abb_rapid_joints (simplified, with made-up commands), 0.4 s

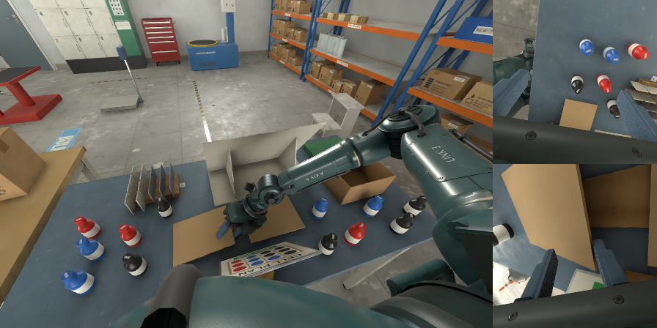R joints 84 39 -123 111 -94 24 -113, 369 -47 59, 0 58 -81, 0 -81 -58, 45. L joints 145 81 -127 124 -74 99 -48, 330 348 322, 1 0 -100, 100 0 1, 110. Torso joints 452. Base. Head -17 43. Camera 109 -25 585, 70 -22 -68, -30 -96 0
T_ROB_R: MoveAbsJ [84.3,38.9,-122.7,110.6,-93.6,24.2,-113.4], v10, fine, tool0;
T_ROB_R: g_MoveTo 45.4;
T_ROB_L: MoveAbsJ [144.7,80.7,-127.0,124.4,-74.0,99.5,-47.8], v10, fine, tool0;
T_ROB_L: g_MoveTo 110.0;
Set_torso [452.0];
Set_base [0.0,0.0,0.0];
Set_head [-17.2,42.9];

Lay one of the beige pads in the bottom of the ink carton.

T_ROB_R: MoveAbsJ [90.6,37.0,-120.2,114.8,-92.4,28.7,-106.5], v150, fine, tool0;
Set_base [-0.2,0.1,0.0];
